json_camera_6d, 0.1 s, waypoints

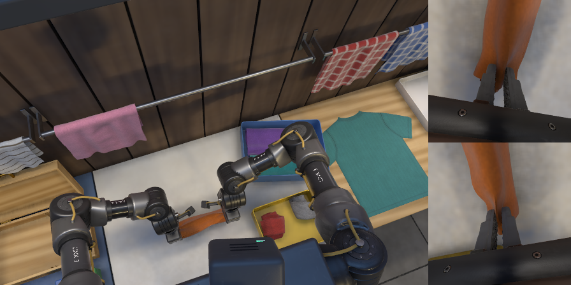R 44 265 1210, -7 43 90, -31 -87 39, 9. L -145 328 1197, 6 39 92, 31 87 -39, 13. Camera 1284, 0 -42 -91
{"right": {"position": [0.044, 0.265, 1.210], "rotation": [-0.949, 0.249, -0.194, -0.307, -0.867, 0.393], "gripper": 0.009}, "left": {"position": [-0.145, 0.328, 1.197], "rotation": [0.947, -0.311, 0.073, 0.315, 0.867, -0.386], "gripper": 0.013}}

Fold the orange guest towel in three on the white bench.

{"right": {"position": [0.044, 0.266, 1.211], "rotation": [-0.949, 0.249, -0.194, -0.308, -0.867, 0.393], "gripper": 0.004}, "left": {"position": [-0.145, 0.329, 1.198], "rotation": [0.948, -0.310, 0.074, 0.313, 0.865, -0.391], "gripper": 0.007}}
